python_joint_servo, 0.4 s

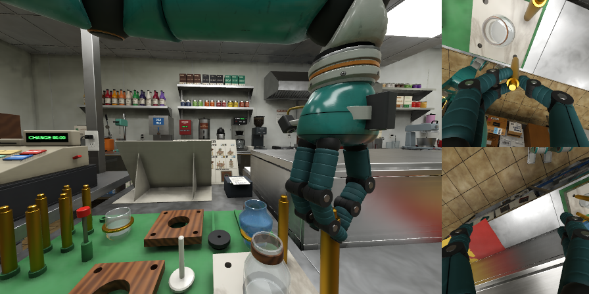R joints 104 89 -62 107 116 -109 -43, 378 -321 359, -1 0 -100, 0 100 0, 126, tips 0 -75 146, 12 74 147, -12 74 147. L joints 113 33 -86 97 -73 79 33, 391 -38 186, -1 0 -100, 62 -79 -1, 5, tips 0 12 143, 12 -12 146, -12 -10 145. Torso joints 480. Base. Head 19 4. Camera 195 30 281, 94 33 -7, 33 -95 0
right.servo_j([1.809, 1.549, -1.081, 1.861, 2.024, -1.902, -0.746])
right.gripper.move(0.126)
right.move_thumb(0.000, -0.075, 0.146)
right.move_index(0.012, 0.074, 0.147)
right.move_middle(-0.012, 0.074, 0.147)
left.servo_j([1.975, 0.568, -1.504, 1.691, -1.272, 1.381, 0.578])
left.gripper.move(0.005)
left.move_thumb(0.000, 0.012, 0.143)
left.move_index(0.012, -0.012, 0.146)
left.move_middle(-0.012, -0.010, 0.145)
torso.move(0.480)
base.move(0.000, 0.000, 0.000)
head.move(0.333, 0.066)

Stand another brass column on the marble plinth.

left.servo_j([1.963, 0.567, -1.511, 1.695, -1.285, 1.370, 0.580])
left.gripper.move(0.000)
left.move_thumb(0.000, -0.010, 0.131)
left.move_index(0.012, 0.008, 0.136)
left.move_middle(-0.012, 0.006, 0.137)
